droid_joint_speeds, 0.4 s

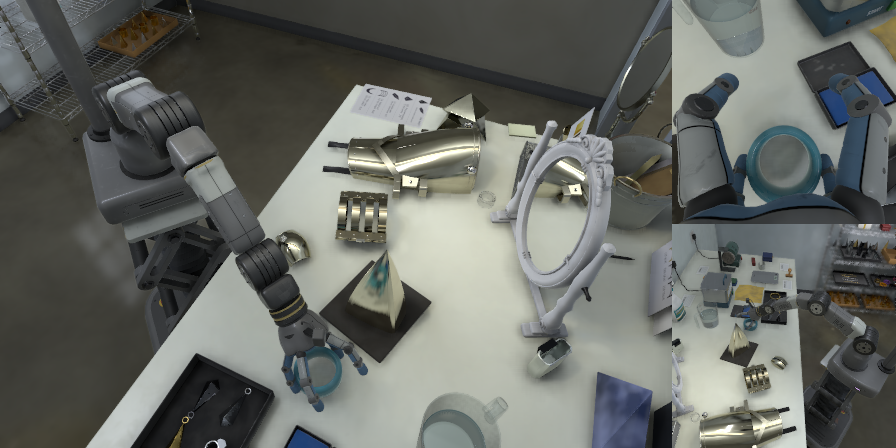R joints 77 61 64 3 9 133, 174 -645 82, 17 -70 -69, -79 32 -52, 118, tips 0 -64 123, 63 0 123, 0 68 121, -69 0 121. Torso joints 296. Camera 66 -910 865, 26 56 -78, 90 -43 -1

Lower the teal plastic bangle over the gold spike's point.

[0.00, -0.07, 0.00, -0.01, 0.06, 0.01, 0.18, 0.000, 0.000, 0.000, 0.000, 0.000, 0.000, 0.000, -0.009, 0.002, 0.011, 0.000, 0.004, 0.000]
